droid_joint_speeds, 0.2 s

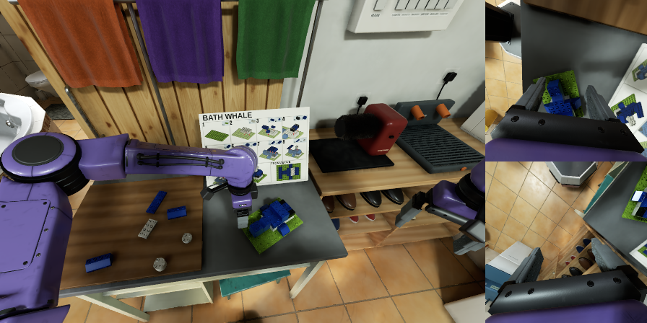R joints 151 95 53 128 44 145 -171, 351 -376 237, 0 0 -100, 50 86 0, 94. L joints 107 25 70 104 -52 -88 24, 448 36 109, 0 0 -100, 97 22 0, 76. Torso joints 755. Base. Camera 132 6 634, 71 5 -70, 7 -100 0

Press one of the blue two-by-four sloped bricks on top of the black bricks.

[0.00, -0.01, 0.01, -0.01, 0.00, 0.01, -0.01, 0.00, 0.01, 0.78, 0.00, 0.63, -0.15, -0.18, -0.77, 0.19, -0.004, 0.000, 0.000, 0.00]
